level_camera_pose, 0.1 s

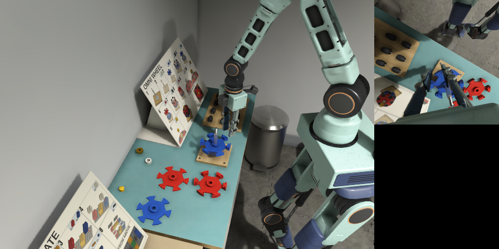R 164 904 1045, -1 100 0, 48 0 -88, 31. Base. Camera 996, 0 65 76, 100 0 0
R541726511499600500548500412031 B500500500

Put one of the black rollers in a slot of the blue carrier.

R541726518500600500562500421031
